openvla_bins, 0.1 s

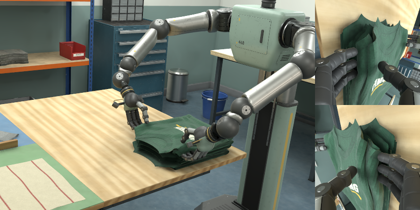R -62 80 1773, 44 83 -36, -46 54 70, 37, tips 0 -28 145, 23 27 146, 0 26 146, -23 27 146. L 111 160 1568, -54 37 76, -34 -92 20, 37, tips 0 28 145, 23 -26 146, 0 -27 146, -23 -26 146. Base. Camera 733, 8 -94 -32

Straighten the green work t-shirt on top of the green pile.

128 129 129 133 127 133 58 128 128 128 128 128 128 128 128 128 128 128 128 128 129 128 123 129 123 57 128 128 128 128 128 128 128 128 128 128 128 128 128 128 128
